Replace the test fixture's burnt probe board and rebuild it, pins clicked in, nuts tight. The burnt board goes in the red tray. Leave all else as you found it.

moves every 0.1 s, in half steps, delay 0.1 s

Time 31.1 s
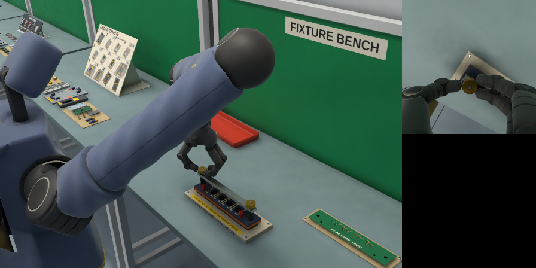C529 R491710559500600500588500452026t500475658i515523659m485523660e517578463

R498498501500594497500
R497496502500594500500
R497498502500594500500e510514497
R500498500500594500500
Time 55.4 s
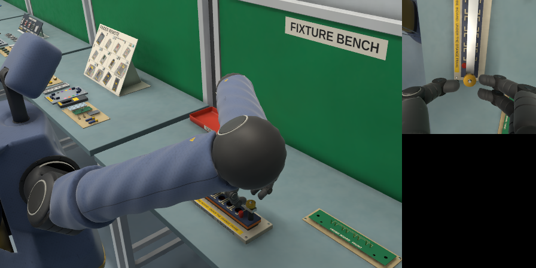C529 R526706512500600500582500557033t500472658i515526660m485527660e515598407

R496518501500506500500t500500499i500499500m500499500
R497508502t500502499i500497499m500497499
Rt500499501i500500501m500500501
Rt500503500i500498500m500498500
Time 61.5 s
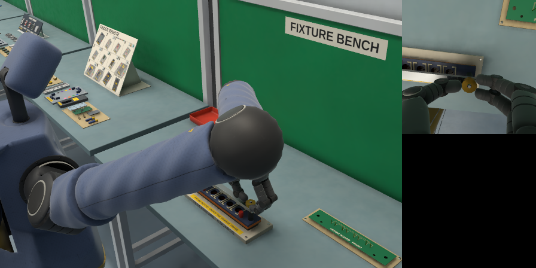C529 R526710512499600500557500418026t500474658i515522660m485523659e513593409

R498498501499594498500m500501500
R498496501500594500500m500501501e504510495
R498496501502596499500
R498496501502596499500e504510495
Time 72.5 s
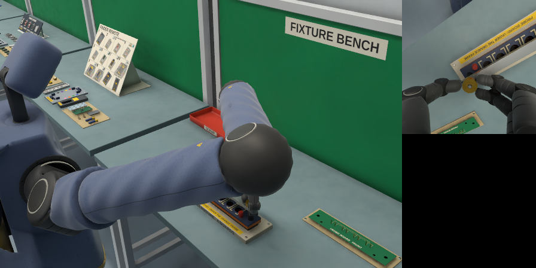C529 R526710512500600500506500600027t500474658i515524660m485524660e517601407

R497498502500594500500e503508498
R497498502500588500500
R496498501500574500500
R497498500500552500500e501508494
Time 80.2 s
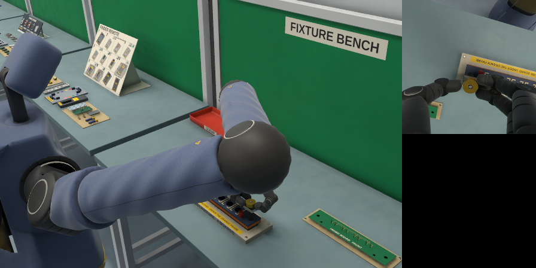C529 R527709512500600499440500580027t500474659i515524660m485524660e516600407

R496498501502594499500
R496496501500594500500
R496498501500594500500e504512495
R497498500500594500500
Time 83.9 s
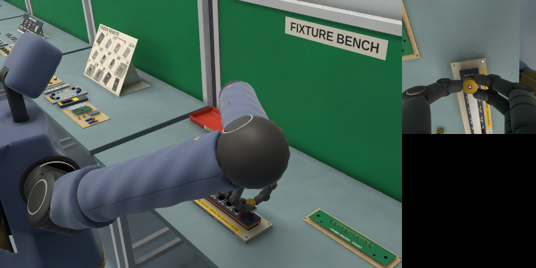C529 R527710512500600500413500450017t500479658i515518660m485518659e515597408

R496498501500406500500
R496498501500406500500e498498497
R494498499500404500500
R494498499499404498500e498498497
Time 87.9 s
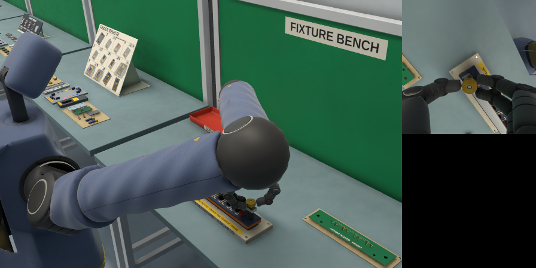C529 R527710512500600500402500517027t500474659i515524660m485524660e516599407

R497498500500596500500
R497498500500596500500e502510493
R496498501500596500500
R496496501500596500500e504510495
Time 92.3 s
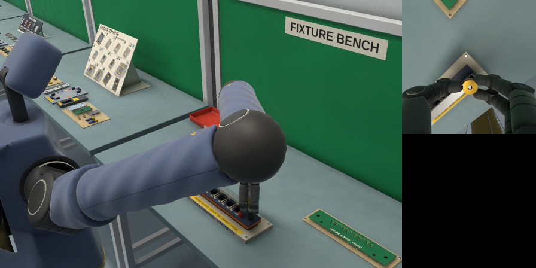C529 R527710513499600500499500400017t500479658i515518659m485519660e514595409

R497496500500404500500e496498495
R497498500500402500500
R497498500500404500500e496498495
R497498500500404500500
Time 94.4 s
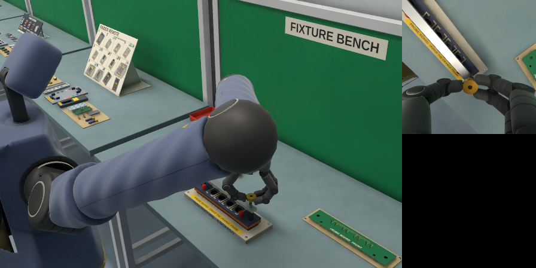C529 R526704512499600500599500487018t500478658i515519659m485519660e510590408

R520470520499550498500t500506497i500497498m500495498e502490516
R530486530499556498500i500496498e513498528
R542496539500558500500t500507497m500494498e521502537
R553504547500560500500e527502549
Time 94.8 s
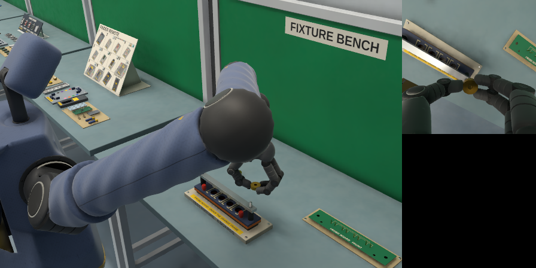C529 R532697517500600500585500448017t500479658i515519659m485519660e511587415

R561510554500564497500e533508557
R557514552500566497500e534514555
R548516544502566499500e529518545
R541518537502566499500e528522537
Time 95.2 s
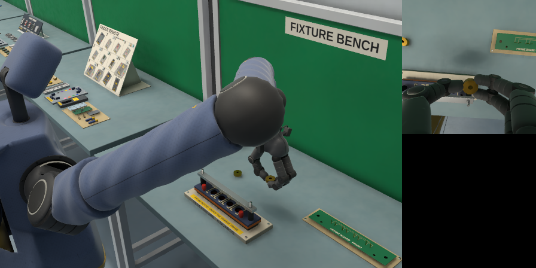C529 R545700528499600499551500414017t500479658i515519659m485519660e518588427

R535522533500566497500e528524534
R532528529500568497500e529528528
R527534525500568497500e528532524
R520540520502566499500e527536519
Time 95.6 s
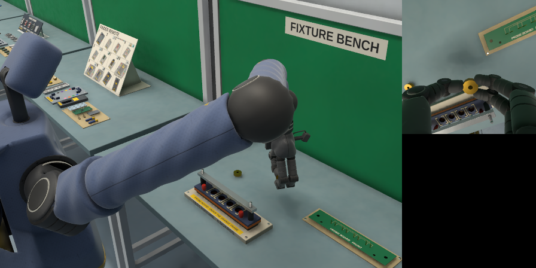C529 R552705534499600499510499400017t500479658i515519659m485519660e522591433

R516544518502566499500e526538515
R512548513500562497500
R507554510500560497500
R504560505502558499500
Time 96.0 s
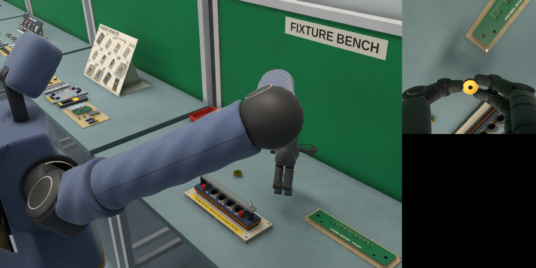C529 R557716538500600499462499408017t500479658i515519659m485519660e527598438

R501564502502556499500
R498550501500550500500e518536504
R496532501500544500500e511524502
R496512501502528499500
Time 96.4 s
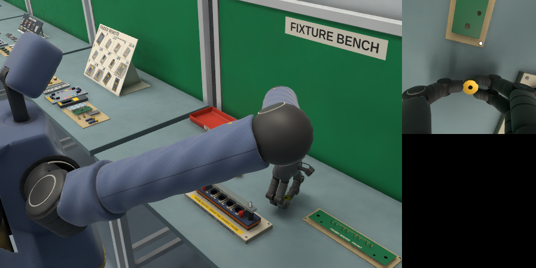C529 R558730538499600499425499434017t500479658i515519659m485519660e533608439

hold
R498496501t500505498i500497499m500494497
Rt500503498m500495497
hold
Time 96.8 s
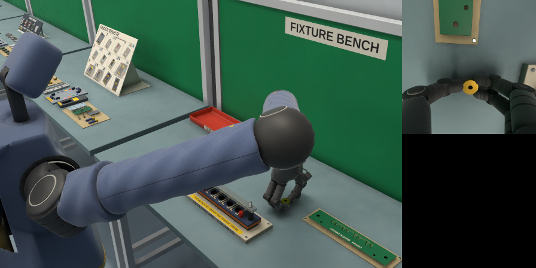C529 R557731538500600500420500440017t500479658i515519659m485519660e533609438

R497500500
R497502500i500498499m500496498
R497504500
R498504501
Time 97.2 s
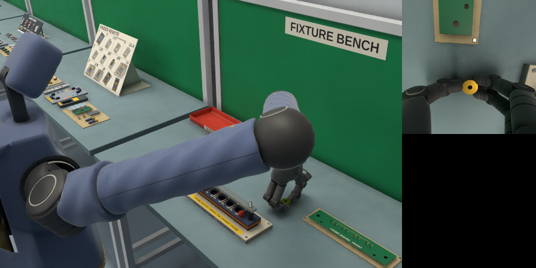C529 R557732538500600500420500440018t500478658i515519659m485519660e533610438

R497504500
R497504500
R497504500
R497496500t500505498i500497499m500495498
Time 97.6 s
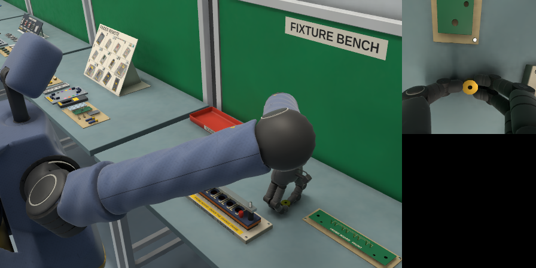C529 R557733538500600500420500440018t500478658i515519659m485519659e533610438

R498496501
hold
hold
hold
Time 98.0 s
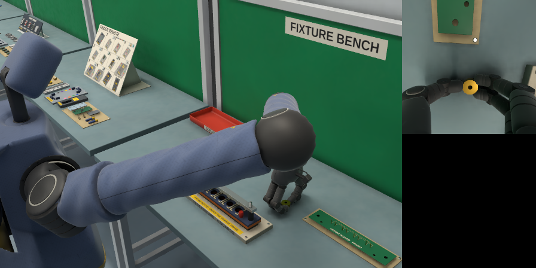C529 R557733538500600500420500440018t500479658i515519659m485519659e533610438

hold
Rt500504499m500496499
Rt500502500i500499500m500498500
Rt500499500i500501500m500501500
Rt500498500i500502500m500502500
Rt500497500i500503500m500503500
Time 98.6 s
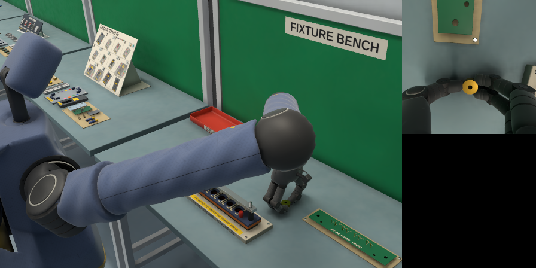C529 R557733538500600500420500440021t500477659i515520660m485520660e533610438

Rt500496500i500504500m500504500
Rt500493500i500507500m500508500
Rt500493500m500508500
Rt500497500m500507500
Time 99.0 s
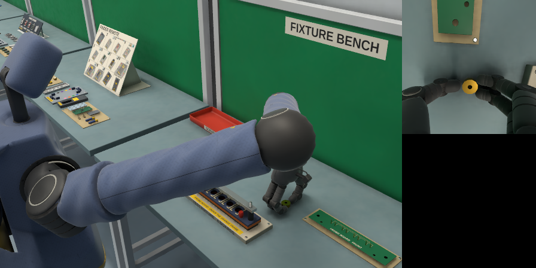C529 R557733538500600500420500440031t500472658i515525660m485525660e533610438

hold
Rt500501500
R496488501
R496474501t500501500i500500501m500501501
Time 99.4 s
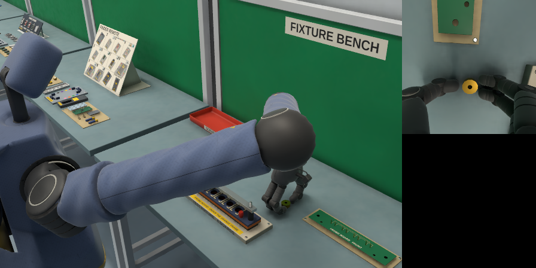C529 R557732538500600500420500440036t500470658i515527660m485530660e533610438

R496456501m500498501
R496440501
R493434500m500497500
R488438501e485470496
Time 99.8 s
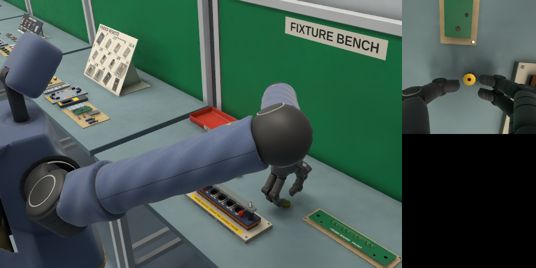C529 R557721538500600500420500440034t500471658i515527660m485528660e531606436

R483444500
R477446500
R472452499
R466456498
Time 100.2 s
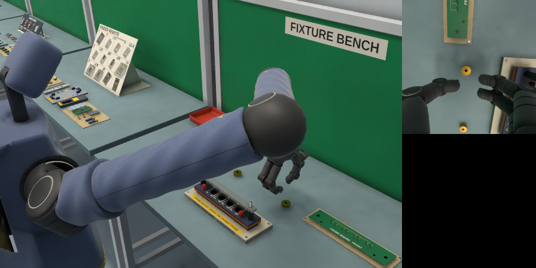C529 R552710538500600500420500440034t500471658i515527660m485528660e527600435

R460460497
R455464497e479466496
R450470497498500501500e470452500
R443474498e475464497
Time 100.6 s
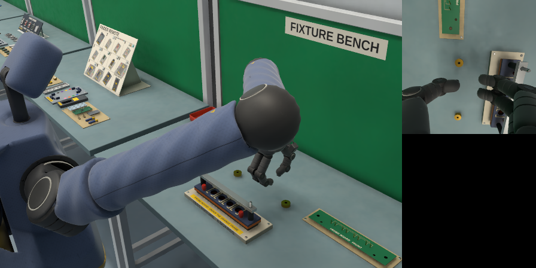C529 R545704537500600500420500440034t500471658i515527660m485528660e524595433

R432478496e484482489
R421478495e488490484
R411478495e488490484
R405480494e488488487
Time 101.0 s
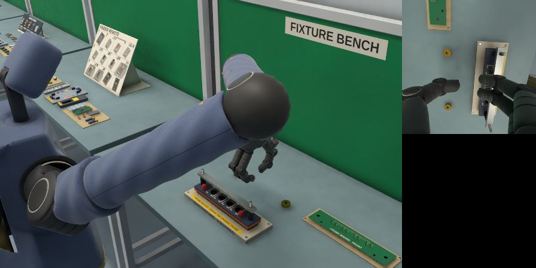C529 R530699536500600500420500440034t500471658i515527660m485528660e519588431

R416484496
R433490498
R449504499
R462516499
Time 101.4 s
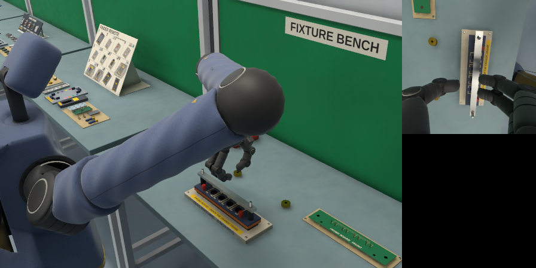C529 R513697535501600500420500440034t500471658i515527660m485528660e517586430

R474528499
R484536499e512518503
R490536500
R494528499
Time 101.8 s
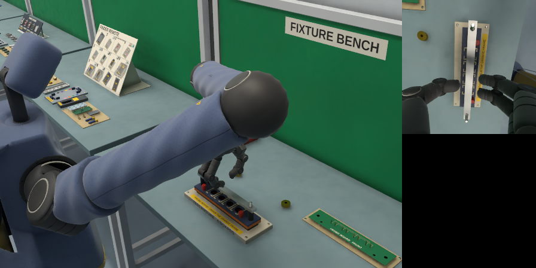C529 R509705535500600500420500440034t500471658i515527660m485528660e519588431

R496514501
hold
hold
R498504501
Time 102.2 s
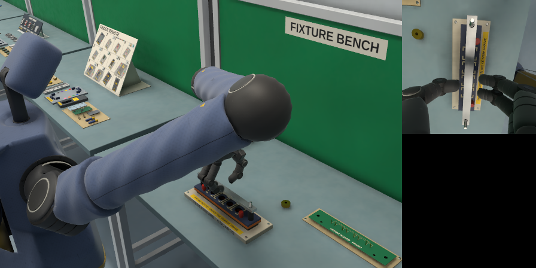C529 R509707535500600500420500440034t500471658i515527660m485528660e520589432

R497512502
R497524502
R497530502
R498526501
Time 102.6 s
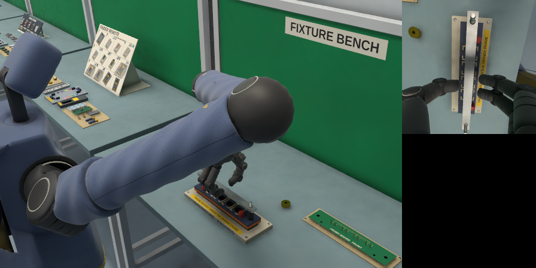C529 R509712535500600500420500440034t500471658i515527660m485528660e522592433

R497516500
R497508500e503504498
hold
hold
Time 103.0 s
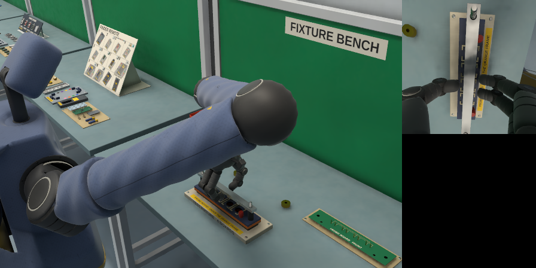C529 R509715535500600500420500440034t500471658i515527660m485528660e523593434

hold
Rt500503501i500495500m500495500
Rt500511501i500488500m500488500
Rt500511500i500488500m500488500
Rt500509499i500494499m500494499
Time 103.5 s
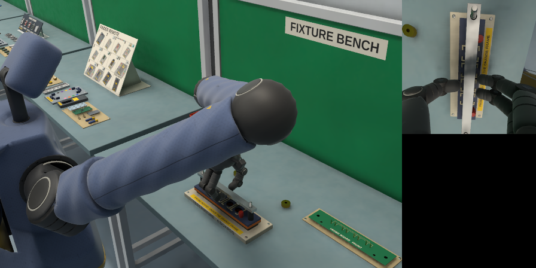C529 R509715535500600500420500440026t500475659i515523661m485523660e523593434

Rt500496499i500499499m500499499
Rt500500497i500496497m500496497
Rt500505495i500492496m500492496
Rt500510494i500491495m500491495
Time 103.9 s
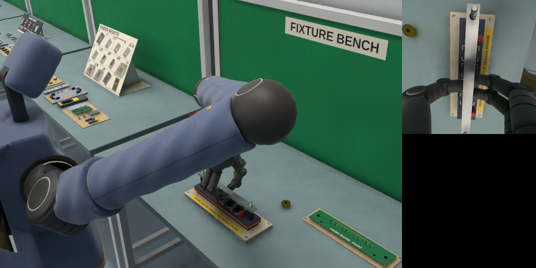C529 R509715535500600500420500440018t500477658i515518660m485518660e523593434

R498494501i500492496m500492496
R498486501t500510496i500490496m500490496
R497478502
R497470502
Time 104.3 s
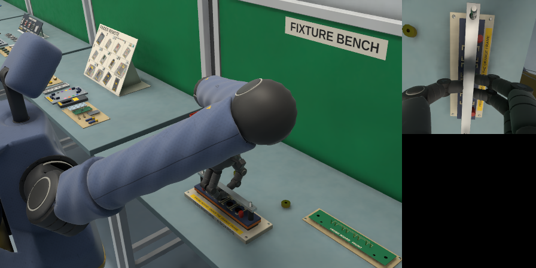C529 R509714535500600500420500440014t500480657i515517660m485517659e522592433

R497466500
R497464500
R498464501
R501458504e486482491
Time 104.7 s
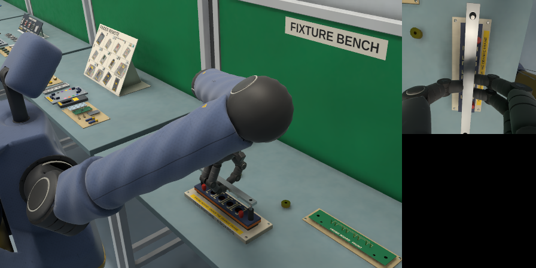C529 R509707535500600500420500440014t500479657i515516660m485516660e520589431

R506454508e482480493
R511460512e489486498
R518470517e498492507
R528482524e503496518
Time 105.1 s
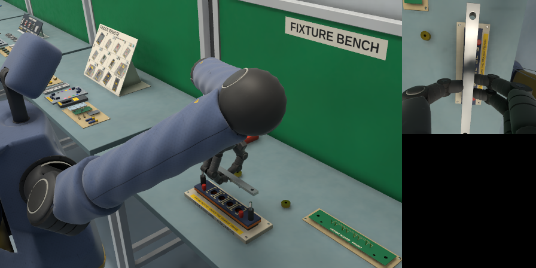C529 R510700537500600500420500440014t500479657i515516660m485516660e517586431

R537494529e509502526
R551506541e515508536
R564514552e521512547
R575520559e523516557
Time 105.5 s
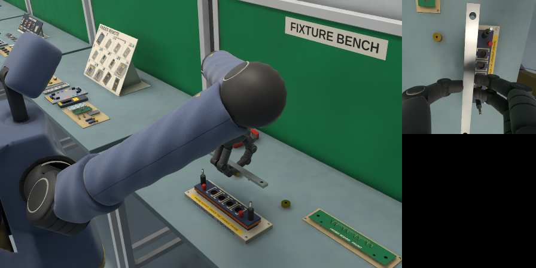C529 R521699545499600500420499440014t500479658i515516660m485516660e520586441

R580520562e524516562
R584522564e523518567
R585522566e522520569
R582522566e520522570
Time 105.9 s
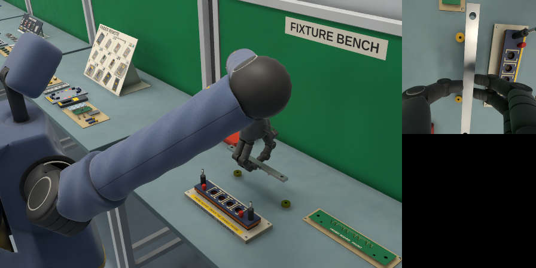C529 R539704558499600499420498440014t500479658i515516660m485516660e525589456

R578520564502500496500e519522568
R568518554e515520559
R554516542
R540520533
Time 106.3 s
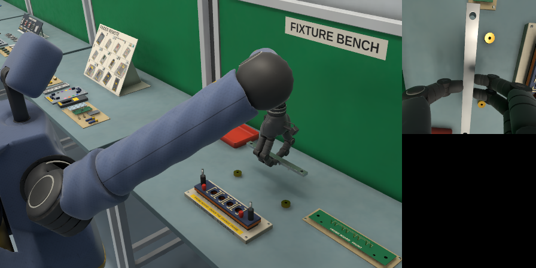C529 R555709570499600499420499440014t500479658i515516660m485516660e528593470

R531526527
R522536519
R515544514
R508552507
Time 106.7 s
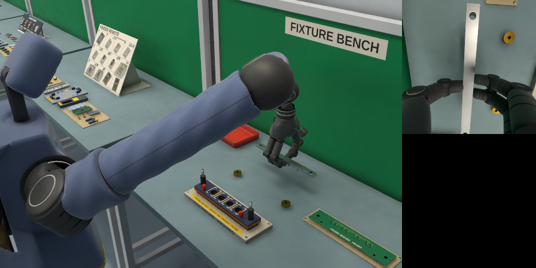C529 R562715575500600500420500440014t500479658i515516660m485516660e530596475

R502556503e517534510
R498546501e513526508
R496530501
R496510501t500509496i500490494m500490495
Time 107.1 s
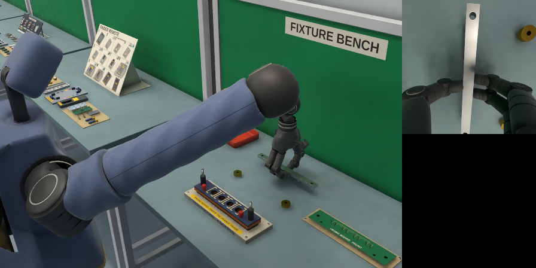C529 R563728576500600500420500440014t500479658i515516660m485516660e533603477

R497500500
hold
hold
hold
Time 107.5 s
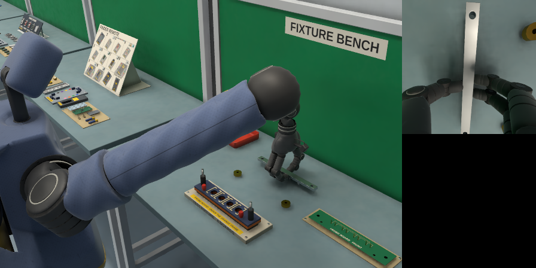C529 R563729576500600500420500440014t500479658i515516660m485516660e533604477

R496500501
R496502501
R498504501
R498504501
R498504501
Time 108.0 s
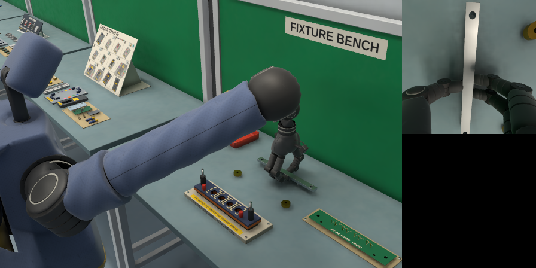C529 R563731576500600500420500440014t500479658i515516660m485516660e534604477

R497502500
R497502500
R497504500
R498496501
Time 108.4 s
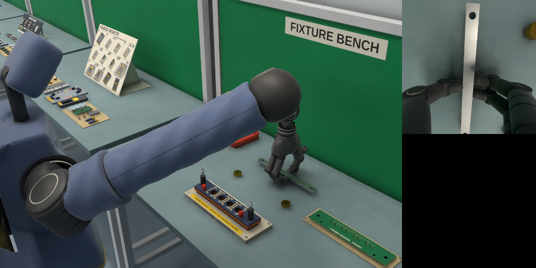C529 R563731576500600500420500440014t500479657i515516659m485516659e534605477

hold
hold
hold
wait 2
Rt500507498i500493497m500493497
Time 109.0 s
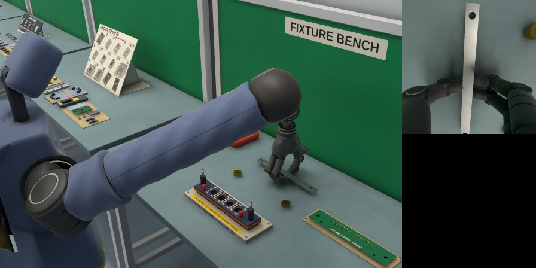C529 R563731576500600500420500440014t500479658i515516659m485516659e534605477

Rt500502499i500497499m500497499
Rt500499500i500501500m500501500
Rt500498500i500502500m500502500
Rt500497500i500503500m500503500
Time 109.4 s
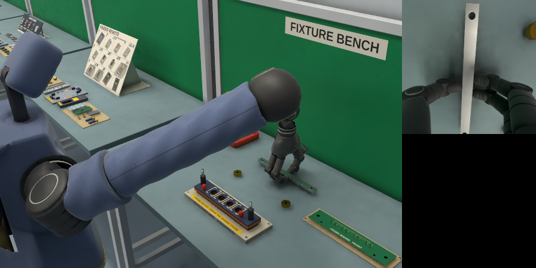C529 R563731576500600500420500440017t500477658i515517660m485517660e534605477

Rt500496500i500504500m500504500
Rt500496500i500506500m500506500
Rt500499500
hold
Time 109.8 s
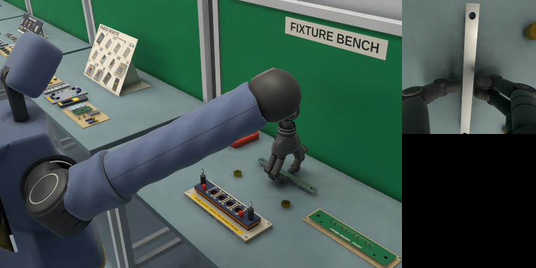C529 R563731576500600500420500440026t500473658i515522660m485522660e534605477

Ri500502500m500502500
hold
R497486500
R497470500
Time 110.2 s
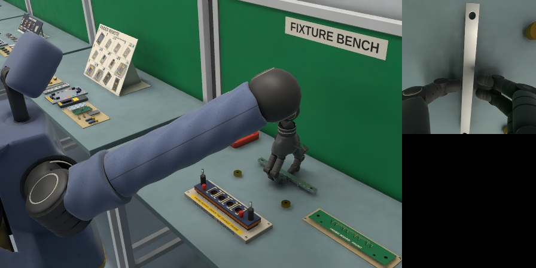C529 R563730576500600500420500440028t500474658i515524660m485524660e534604477

R497450500500498500500
R496436498500494500500
R495432496500490500500
R492436493500486500500
